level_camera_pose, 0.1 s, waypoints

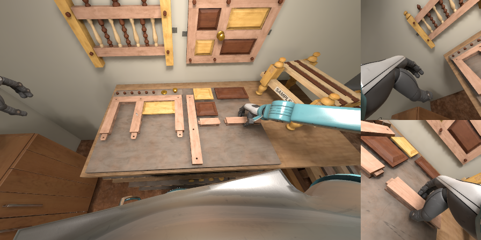R 335 524 370, 0 100 0, -3 0 100, 50, tips 15 14 125, 21 79 125, 4 80 125. L -497 281 262, -6 98 20, 29 21 -93, 54, tips 15 -12 125, 21 -81 126, 4 -82 125. Base. Head -11 55. Camera 567, 0 82 57, 100 0 0
R584631342500600500497500600050t500500500i500500500m500500500 L376570315494598520529521407054t500500500i500500500m500500500 B500500500 E500500

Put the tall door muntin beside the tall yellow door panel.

R584631342500600500497500600031t500511500i500489500m500489500 L376570315494598520529521407055t500501500i500499500m499499500 E501500
